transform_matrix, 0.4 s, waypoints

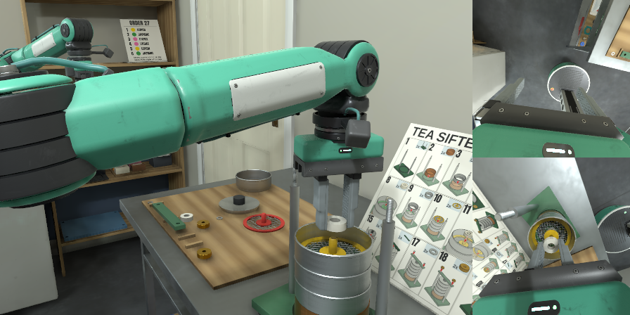R 547 -624 184, 1 0 -100, -93 36 -1, 29. L 390 307 275, 0 0 -100, 0 -100 0, 110. Base. Camera 164 -1005 419, 49 83 -26, 86 -51 -2
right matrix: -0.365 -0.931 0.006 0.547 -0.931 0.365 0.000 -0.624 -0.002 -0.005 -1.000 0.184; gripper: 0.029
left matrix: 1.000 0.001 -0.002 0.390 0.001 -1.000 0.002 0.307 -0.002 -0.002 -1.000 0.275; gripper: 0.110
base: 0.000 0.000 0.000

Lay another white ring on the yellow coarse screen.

right matrix: -0.365 -0.931 0.009 0.548 -0.931 0.365 0.000 -0.623 -0.003 -0.008 -1.000 0.171; gripper: 0.000
left matrix: 1.000 0.002 -0.002 0.390 0.002 -1.000 0.001 0.307 -0.002 -0.001 -1.000 0.275
